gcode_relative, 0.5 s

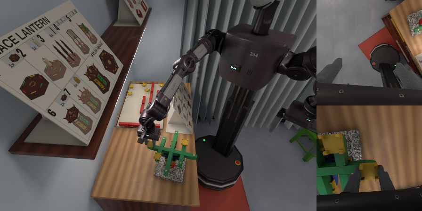R 652 -186 1009, 0 0 -100, 48 -88 0, 33. L 458 306 1337, 0 1 -100, 0 -100 -1, 110. Base. Camera 981 235 1806, -50 -52 -69, -70 71 -3

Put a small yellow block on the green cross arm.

T1 G91 G1 X-0.2 Y-0.2 Z-2.7 A0.1 B-0.1 C0.0 S23.6
